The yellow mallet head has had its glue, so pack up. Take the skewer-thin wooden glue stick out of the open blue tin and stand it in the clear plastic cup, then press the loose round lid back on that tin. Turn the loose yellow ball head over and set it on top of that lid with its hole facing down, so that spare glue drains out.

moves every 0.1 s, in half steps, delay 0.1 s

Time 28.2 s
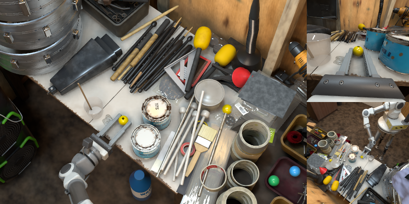C564 R467884419563505577578498437031e448824309

R502460499476500468500
R503448497464498454500
R505444493453498440500
R506444492447498430500
R509446492443498425500e499404552
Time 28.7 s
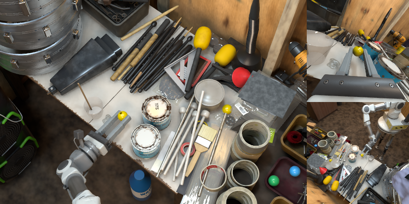C564 R467872418564503577566447447031e450807316

R511448491439498423500
R513454487439500423500
R516464482439500423500
R522478476440502425500
R527490473439502423500
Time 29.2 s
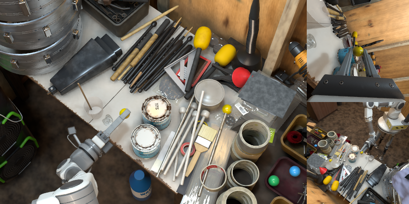C564 R471861414565501576513401490031e447786328

R530498467439502423500
R532498466440502425500
R532498466440502425500
R530500467439502423500
R530500467439502423500
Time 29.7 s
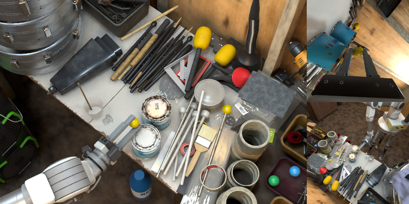C564 R478861406565497576450423540031e442780339

R530500467440504425500e474494550
R528500469441504426500e476500546
R525502471445502431500e479506541
R521508475458502446500
R514514486471502465500
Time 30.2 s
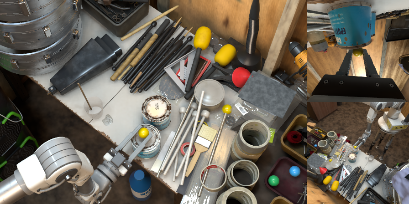C564 R485862398564494577423489563031e436780349

R506516492485502482500
R503512497
R502508499
hold
hold
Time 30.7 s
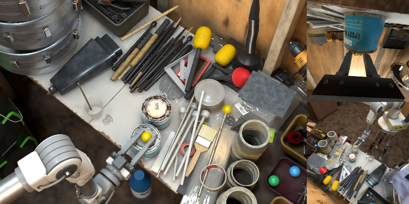C564 R486864397564494577423500564031e436783350

hold
hold
R500502500498500501500
R500504500
R500506500
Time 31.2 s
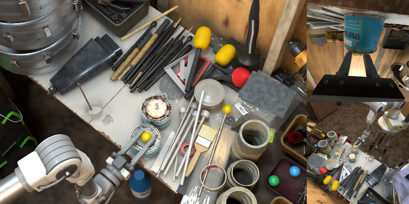C564 R486865397564495577423500564031e436783350

R500506500
R500500500
hold
hold
hold
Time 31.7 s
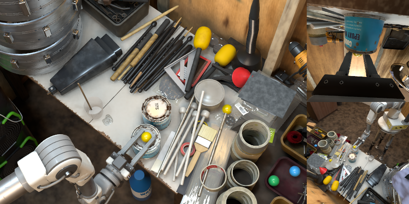C564 R486865397564495577423500564031e436783350

hold
hold
R500500500500500500519
hold
hold
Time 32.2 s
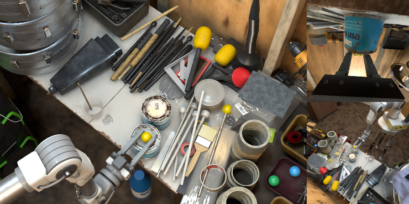C564 R486865397564495577423500564047e436783350

hold
R499500498500500500530
R494500492
R486498483
R476494471
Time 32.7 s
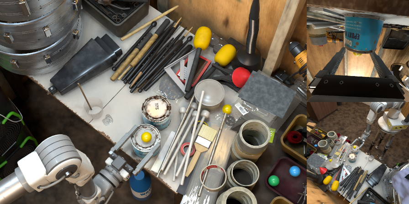C564 R484865396564495577423500564080e436783350

R467488460
R459482451
R455476446
R454474445
R459476451
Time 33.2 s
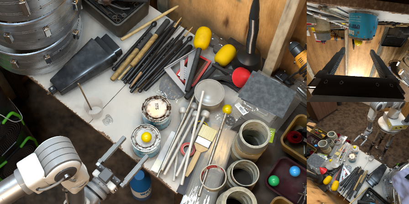C564 R474860384564495577423500564080e437778347

R469480463
R482488478
R491494489
hold
hold
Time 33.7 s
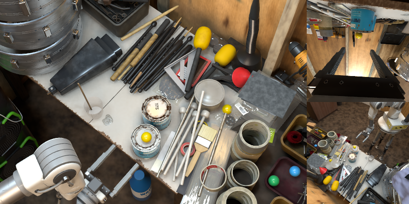C564 R470857378564495577423500564080e437777346

hold
hold
hold
hold
hold
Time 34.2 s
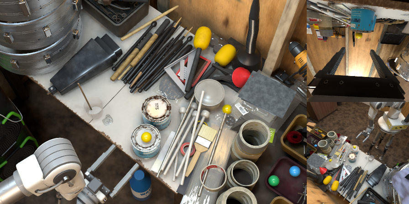C564 R470857378564495577423500564080e437777346

hold
hold
hold
hold
hold
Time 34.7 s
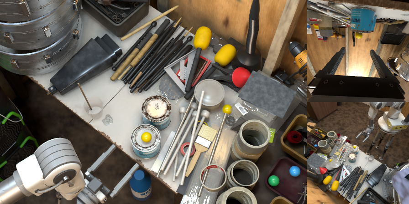C564 R470857378564495577423500564080e437777346

hold
hold
hold
hold
hold
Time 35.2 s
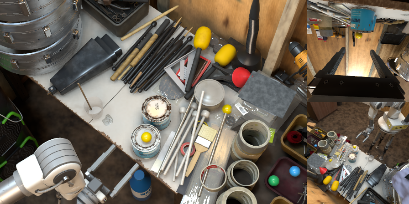C564 R470857378564495577423500564080e437777346

done
